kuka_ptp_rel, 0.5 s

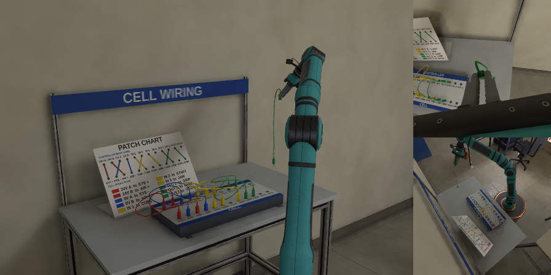R joints 53 11 59 37 94 116, 596 -490 445, 61 20 -77, 31 -95 0, 11. Camera -681 878 694, 79 -57 -24, -59 -81 -2

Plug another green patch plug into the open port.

PTP_REL {A1 -0.49, A2 -0.77, A3 7.44, A4 0.46, A5 -5.55, A6 -3.47}
GRIP(0.0)
